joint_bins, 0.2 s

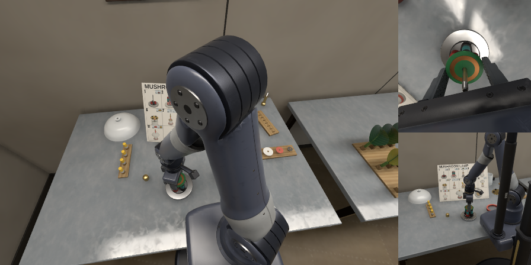R joints -41 30 119 0 31 -29, 289 200 89, -1 0 -100, -94 34 0, 65. Torso joints 512. Base. Head -7 53. Camera 14 145 750, 60 -7 -80, -12 -99 0

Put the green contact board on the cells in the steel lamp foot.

129 128 129 131 127 125 185 128 128 128 128 128 128
